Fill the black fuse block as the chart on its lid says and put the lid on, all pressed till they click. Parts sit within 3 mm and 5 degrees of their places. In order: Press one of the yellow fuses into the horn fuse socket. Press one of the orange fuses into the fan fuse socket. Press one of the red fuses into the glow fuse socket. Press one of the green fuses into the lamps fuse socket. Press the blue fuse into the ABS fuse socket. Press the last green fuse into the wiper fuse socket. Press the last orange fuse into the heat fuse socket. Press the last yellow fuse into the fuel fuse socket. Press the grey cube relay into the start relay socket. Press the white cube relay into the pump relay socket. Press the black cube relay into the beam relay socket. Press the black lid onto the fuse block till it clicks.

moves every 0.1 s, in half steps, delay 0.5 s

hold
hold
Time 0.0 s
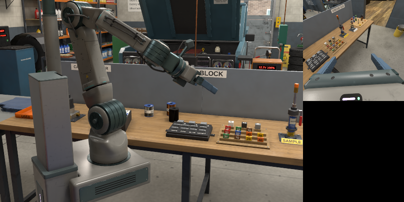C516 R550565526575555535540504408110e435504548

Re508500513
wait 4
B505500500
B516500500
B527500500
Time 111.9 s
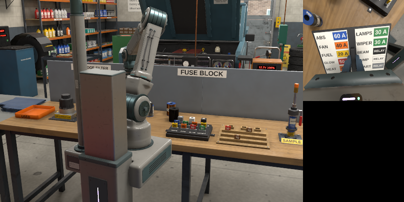C516 R474613671500600500531500405013e505509601

R614500472501454498500
R615500475501458498500
R615498478501460498500
R613500481501462498500
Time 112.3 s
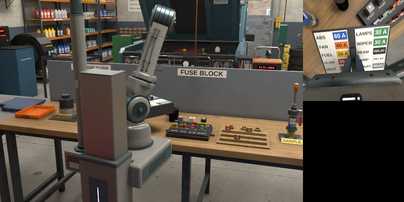C516 R497613662500600500562500421013e513507589

R613502481501466498500e565532464
R603522482501474498500e581548467
R584552486502484501500e579554482
R552570491500492500500e557546504
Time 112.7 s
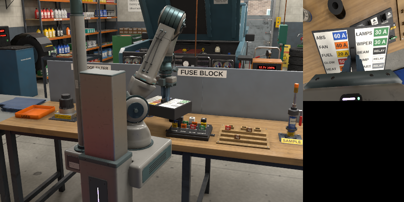C516 R521613656500600501584500445013e523509580

R521568497e535532516
R502550501e520518518
R497530501e509510511
R498512499e502504504
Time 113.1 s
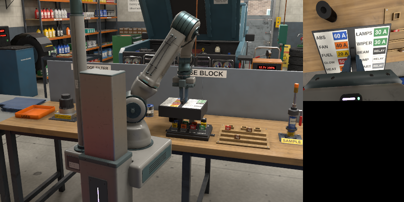C516 R545615652501600502594500467013e537516573

R498504499
hold
hold
hold
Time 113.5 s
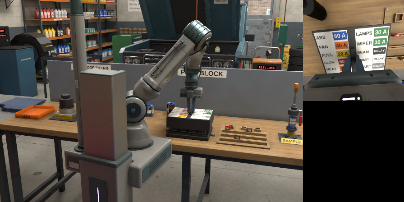C516 R552628651501600502596499470013e546524575

hold
R497508501
R496520502
R497522501
R498518499
R500522500
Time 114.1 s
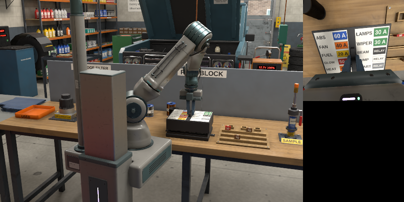C516 R552630651501600502596500470013e547525576

R499528502
R499532502
R499542502
R499544502
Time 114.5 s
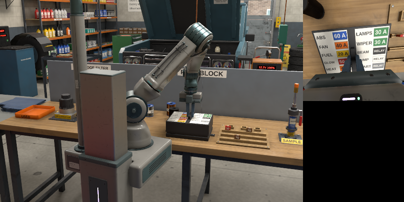C516 R551634651501600502595499470013e548526577

hold
hold
R499518502
R499496502
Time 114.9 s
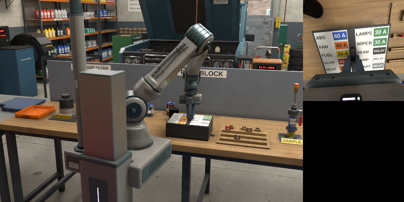C516 R551636651501600502595499470013e549527579

R499490502
hold
R499490502
hold
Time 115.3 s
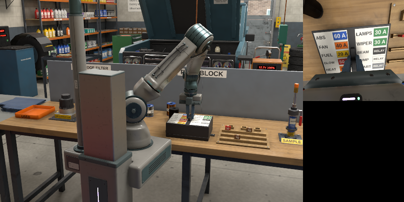C516 R551636651501600502595499470013e549527579

R499492502499502502532
hold
hold
R501500498
R501496498
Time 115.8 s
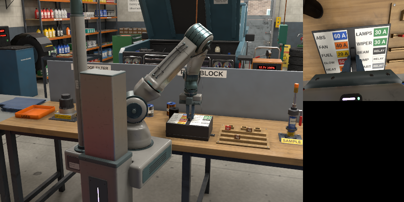C516 R551636651501600502595500470013e548527578

R501478498
R500456500
R500430500
R500414500
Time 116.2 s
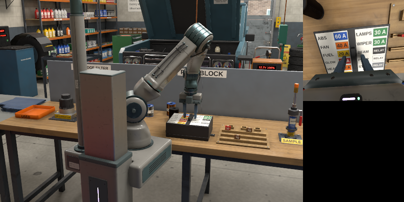C516 R551635652501600502595500469045e548526578

R498412499e485482464
R498422499e497492465
R501442498500500500500e506502473
R500460500e510508481
